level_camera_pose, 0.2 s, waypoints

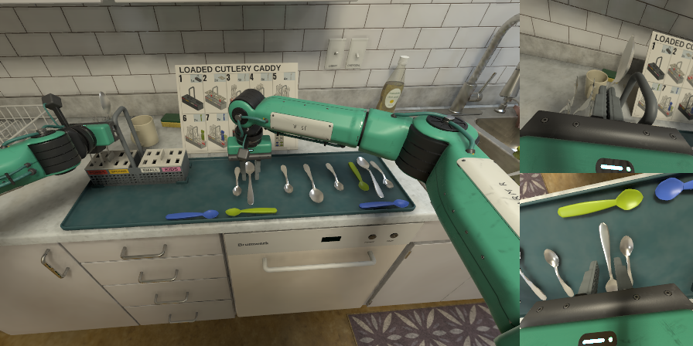R -26 463 515, 0 100 1, -100 0 -8, 26. L -412 340 595, 1 23 97, 100 -6 0, 2. Base. Head -3 41. Camera 1445, 0 66 75, 100 0 0
R493616379500600501400500492026 L397585399501523597600494500002 B500500500 E500500

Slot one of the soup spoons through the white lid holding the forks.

L397589399501522597600495500000
